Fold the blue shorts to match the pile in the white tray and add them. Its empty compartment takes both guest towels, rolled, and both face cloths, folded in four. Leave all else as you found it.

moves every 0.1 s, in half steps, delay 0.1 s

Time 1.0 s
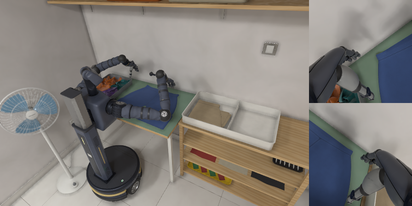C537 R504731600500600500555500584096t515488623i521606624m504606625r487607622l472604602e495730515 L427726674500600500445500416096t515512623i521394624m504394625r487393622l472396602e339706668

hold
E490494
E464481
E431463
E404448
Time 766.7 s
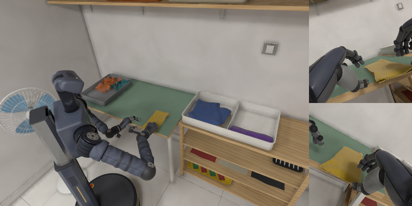C537 R466771521510581558543444570038t515521625i521573625m504573625r487573622l472575609e465730398 L437771539577553536469581450038t515479624i524427625m506427625r490460566l478461560e331752560

R498510486529500484500e435568460 L519522477509502491500
R500514490528500486500e419576468 L521520481507502493500
R499518492527498487500e396586476 L520518482508502496500
R499520492522500486500e401574487 L516514485508500496500
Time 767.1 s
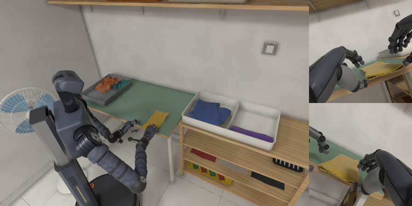C537 R466773519517565574536426557038t515521625i521573625m504573625r487573622l472575609e448746391 L441775535580546538472585456038t515479624i524427625m506427625r490460566l478461560e336756555

R499526492515502489500 L512512487505500496500
R501524496514500491500 L513510489504502495500
R500520497515498493500 L514510491504502498500
R500514500515498493500 L511508491504500498500
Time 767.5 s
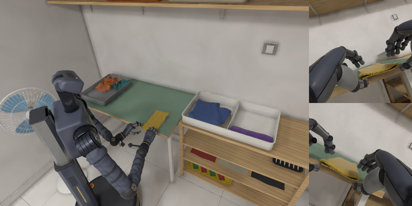C537 R466777518521557580531419550038t515521625i521573625m504573625r487573622l472575609e439752391 L444777532581542540475587459038t515479624i524427625m506427625r490460566l478461560e338758553

R500512500512500494500 L509506491504500498500
R498506499506500495500
hold
R500500500500500500500 L500500500
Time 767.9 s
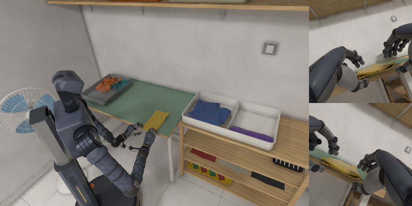C537 R466778518523550584527414544038t515521625i521573625m504573625r487573622l472575609e443750392 L445778531582541540475589461038t515479624i524427625m506427625r490460566l478461560e340759551

hold
R502500501 L502500501
R504500505 L504500505
R504500508 L504502508
R506500509 L505502511
R506500509 L505502511
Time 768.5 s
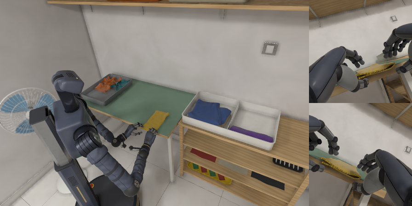C537 R467779519523550583527414544038t515521625i521573625m504573625r487573622l472575609e443750394 L446778532582541540475588461038t515479624i524427625m506427625r490460566l478461560e341758552

R505500511 L506502509
R506502509 L506500509
R506502509 L506500509
R506500509 L506502509
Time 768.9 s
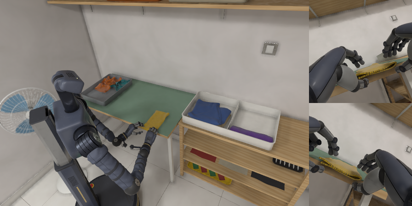C537 R468779521523550584527414544038t515521625i521573625m504573625r487573622l472575609e444750395 L447779534582541540475588461038t515479624i524427625m506427625r490460566l478461560e341758552

R507500510 L506502509
R507500510 L506500509
R506502509 L506500509e507496510
R504502508 L506502509498502499500
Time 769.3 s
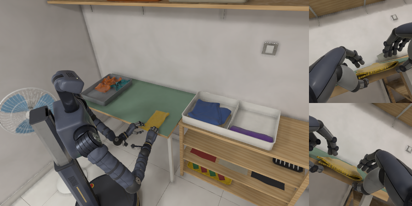C537 R469779523523550584527414544038t515521625i521573625m504573625r487573622l472575609e445750398 L449779536582541540475588461038t515479624i524427625m506427625r490460566l478461560e342758553

R506500509 L506502509
R507500510 L506500509
R506500509 L506500509
R506500509 L506502509
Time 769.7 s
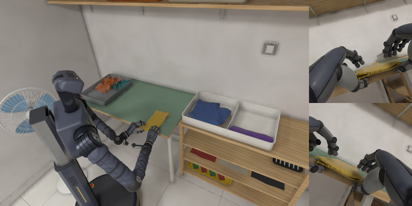C537 R471779526523550583527414544038t515521625i521573625m504573625r487573622l472575609e446750400 L450779538582541539475588460038t515479624i524427625m506427625r490460566l478461560e343757555

R504502508 L506502509
R504502505
hold
hold
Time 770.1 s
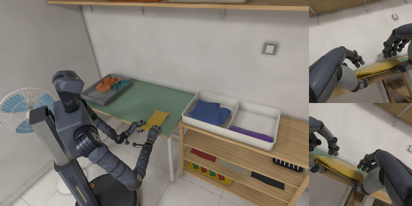C537 R472780527523550583527414544038t515521625i521573625m504573625r487573622l472575609e446750402 L451780540582541539475588460038t515479624i524427625m506427625r490460566l478461560e343757555

Rt500501500i500499500m500499500r500499500l500499500 Lt500499500m500501500
R500498500t500505500i500495500m500495500r500495500l500495500 L500498500t500495500i500504500m500505500
R500498500500502500500
R498498499t500505500i500495500m500495500r500495500l500495500 L500498500t500495500i500505500m500505500
R497496500t500505500i500495500m500495500r500495500l500495500 L500496500t500495500i500504500m500505500
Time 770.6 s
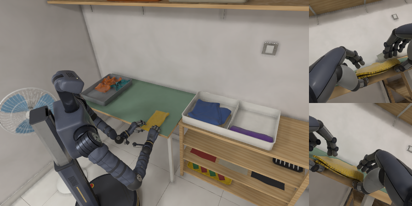C537 R472779527523550583528414544031t515524625i521569625m504569626r487570622l472571609e446751402 L451779540582541539475588460031t515476624i524430625m506431625r490460566l478461560e343757555

Rt500505500i500495500m500495500r500495500l500495500 Lt500496500i500504500m500505500
R500498500t500505500i500494500m500494500r500495500l500495500 L500498500t500496500i500505500m500505500
R498498499t500505500i500494500m500494500r500495500l500495500 L500498500t500495500i500505500m500505500
R498496499t500500499i500494500m500494500r500495500l500495500 L500496500500498500500t500495500i500505500m500505500
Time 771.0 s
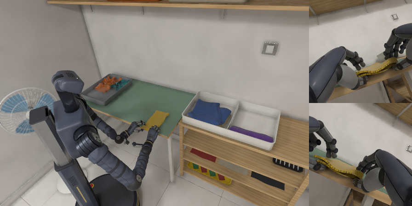C537 R471779527523550583528414544020t515529625i521563626m504563626r487564622l472566609e446751401 L451779539582541539475588460021t515472625i524435625m506437625r490460566l478461560e343757556

Ri500494500m500494500r500495500l500495500 L500496500t500493499i500505500m500505500
R500496500t500499500i500494500m500494500r500494500l500494500 L500496500t500492499i500505500m500505500
Ri500493499m500494499r500494500l500494500 L502496501502500501500t500492499i500505500m500505500
R500498500i500493499m500494499r500494500l500494500 Li500505500m500505500
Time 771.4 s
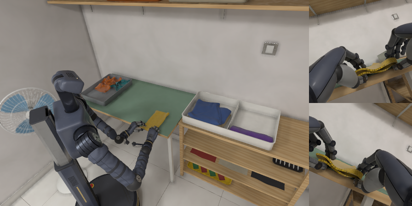C537 R471778527523550583528414544013t515528624i521556626m504556626r487557622l472559609e445751401 L451778539582541540475588460012t515469625i524441625m506443625r490460566l478461560e343757555

R499498502t500501500i500493499m500494500r501494500l500494500 L502496501t499492499i500505500m500505500
R499496502i500494499m500495500r501494500l500494500 Lt499491499i499505500m500506500
Rt500506499i500497499m500499499 Lt500490499i499506500m500506500
Rt501514497i499494498m500498498 Lt500489498i500506499m500506499
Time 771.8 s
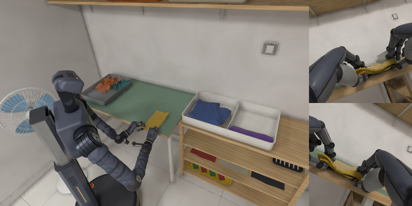C537 R471777527523550583528414544009t514526625i521550626m504549626r488549622l472550610e445751401 L451778539582541540475588460005t515468626i524447626m507448627r490460566l478461560e343757555

Rt502521495i499492497m500497498 Lt500487498
Rt503523493i499490496m500495498 Lt500486497i499504499m499506497
Lt501479494i497506498m498509495r500500498l501499498
Rt503521494m501494498 Lt501473490i496510496m498513493r500500497
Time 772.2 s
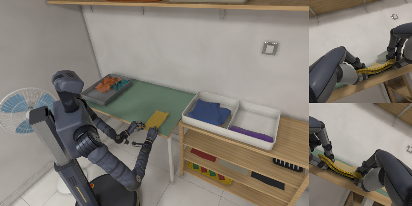C537 R471777527523550583528414544005t513530625i522550626m504550625r488548622l472549609e445751401 L451778539582541540475588460003t516467627i525449626m507449628r490460566l478461560e343757555

Rt503521494 Lt502472490i497510496l501499497
Rt503522493i498488495 Lr500500497
Rt503519495i498489496 Lr500500497l500500498
Rt502514497i498492497m500496498 Lr500500497l500500498
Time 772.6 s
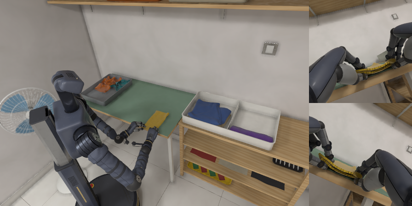C537 R471777527524550583528414544004t514531625i522551626m504549626r488547622l472549609e445751401 L451778539582541540475588460001t516466626i525450626m509449627r490460563l479460557e343757555

Rt502512497 Lr500500497l500500498
Ll500499498
Rt502513497 Lr500499497l500499498
Ll500499498
